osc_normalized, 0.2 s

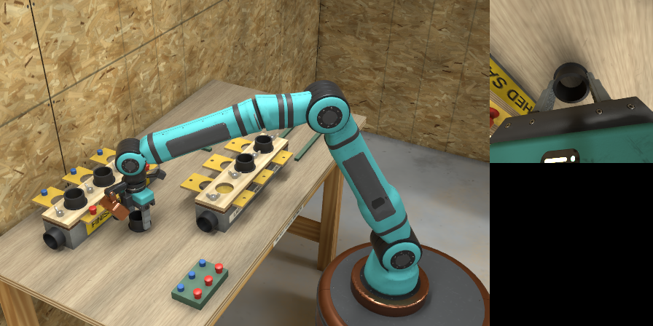R 751 423 25, 0 0 -100, -95 30 0, 56. Base. Camera -120 1549 1157, 35 -75 -56, -91 -42 -1

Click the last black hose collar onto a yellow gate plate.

[-0.007, -0.003, 0.030, 0.000, 0.000, 0.000, 0.16, 0.000, 0.000, 0.000]
